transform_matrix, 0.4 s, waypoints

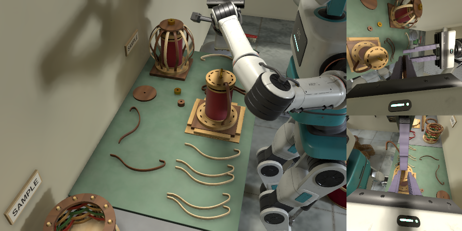R 382 -69 327, 0 71 -71, 99 -11 -11, 24. L 381 -40 342, -3 -71 -70, 0 -70 71, 11. Base. Camera 412 1019 958, 10 -73 -68, -99 -13 -1
right matrix: 0.152 0.988 -0.001 0.382 0.700 -0.107 0.706 -0.069 0.698 -0.108 -0.708 0.327; gripper: 0.024
left matrix: 0.999 -0.002 -0.033 0.381 -0.025 -0.701 -0.713 -0.040 -0.022 0.713 -0.701 0.342; gripper: 0.011
base: 0.000 0.000 0.000

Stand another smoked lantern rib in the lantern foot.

right matrix: 0.153 0.988 -0.001 0.384 0.701 -0.107 0.705 -0.084 0.697 -0.108 -0.709 0.342
left matrix: 0.999 -0.002 -0.033 0.380 -0.025 -0.701 -0.713 -0.039 -0.022 0.713 -0.701 0.343; gripper: 0.000
